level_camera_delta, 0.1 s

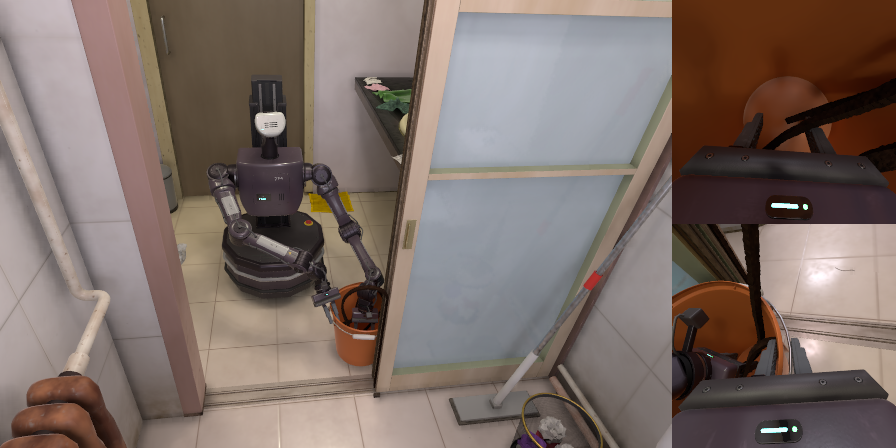R 48 1314 1235, 37 70 -60, -91 14 -40, 20. L 181 1449 1278, 0 96 -28, -100 0 1, 59. Camera 1556, 2 56 83, 100 -4 0

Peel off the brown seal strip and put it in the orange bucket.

R500500500500501500494 L500500500500500500533
